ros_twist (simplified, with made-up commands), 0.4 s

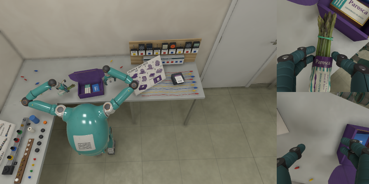R 405 -237 169, 10 0 -99, -34 94 -4, 79, tips 0 -49 145, 12 47 147, -12 47 147. L 379 237 127, 31 -18 -93, -74 -66 -12, 36, tips 0 28 145, 12 -24 147, -12 -26 147. Base. Camera -721 -521 1646, 55 0 -83, -6 -100 -4

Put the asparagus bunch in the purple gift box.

right_twist: {linear: {x: 0.000, y: 0.000, z: 0.000}, angular: {x: 0.00, y: 0.00, z: 0.00}}
right_gripper: {position: 0.079}
right_thumb: {thumb_x: 0.000, thumb_y: 0.000, thumb_z: 0.000}
right_index: {index_x: 0.000, index_y: 0.000, index_z: 0.000}
right_middle: {middle_x: 0.000, middle_y: 0.000, middle_z: 0.000}
left_twist: {linear: {x: 0.006, y: -0.261, z: 0.001}, angular: {x: 0.00, y: 0.01, z: -0.55}}
left_gripper: {position: 0.021}
left_thumb: {thumb_x: 0.000, thumb_y: 0.000, thumb_z: 0.000}
left_index: {index_x: 0.000, index_y: 0.000, index_z: 0.000}
left_middle: {middle_x: 0.000, middle_y: 0.000, middle_z: 0.000}
cmd_vel: {linear: {x: 0.000, y: 0.000}, angular: {z: 0.000}}
